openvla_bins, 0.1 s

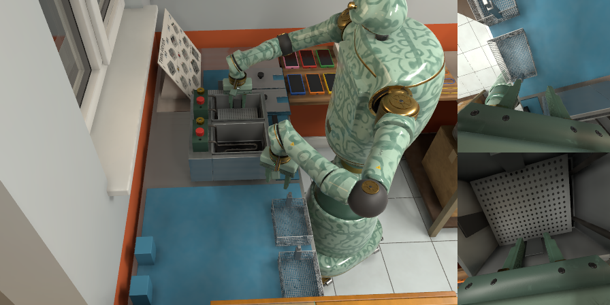R 35 -197 1667, 1 66 75, -100 4 -2, 40. L 155 92 1293, 2 67 75, -88 -34 32, 50. Base. Camera 1226, -1 -66 -75

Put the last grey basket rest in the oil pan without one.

128 126 126 128 128 128 92 128 128 128 128 128 128 117 128 128 128
